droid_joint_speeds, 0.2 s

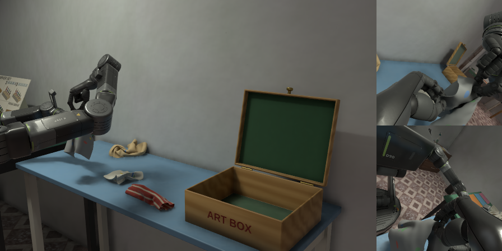R joints 105 16 -60 62 126 -107 -65, 489 -33 285, -9 11 -99, -63 76 14, 0, tips 17 47 121, 23 59 125, 6 56 124, -10 43 56, -22 42 51. L joints 78 44 -65 93 138 -43 19, 517 24 213, -49 -84 -22, -87 50 1, 0, tips 18 -44 122, 24 -57 125, 6 -51 123, -10 -43 56, -22 -42 51. Torso joints 174. Base. Camera -424 -1361 615, 75 62 -25, 64 -77 -1

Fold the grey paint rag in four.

[0.01, 0.05, 0.00, 0.06, -0.05, 0.10, 0.11, 1.00, 0.000, 0.000, 0.000, 0.000, 0.000, 0.000, 0.000, 0.000, 0.000, 0.000, 0.000, 0.000, 0.000, 0.000, 0.000, 0.13, 0.14, 0.00, 0.05, -0.05, -0.05, 0.08, 1.00, 0.000, 0.000, 0.000, 0.000, 0.000, 0.000, 0.000, 0.000, 0.000, 0.000, 0.000, 0.000, 0.000, 0.000, 0.000, -0.003, 0.000, 0.000, 0.00]
